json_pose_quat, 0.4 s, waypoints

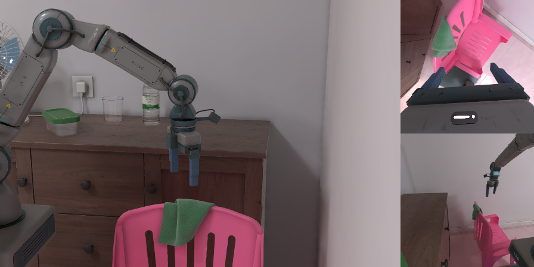R 139 -499 850, 0 -1 -100, -82 -57 0, 110. Camera -1379 -755 1385, 95 13 -27, 14 -99 0
{"arm": {"position": [0.139, -0.499, 0.850], "rotation": [0.003, 0.885, -0.466, 0.001], "gripper": 0.110}}

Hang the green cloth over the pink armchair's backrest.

{"arm": {"position": [0.137, -0.499, 0.873], "rotation": [0.003, 0.884, -0.467, 0.000]}}
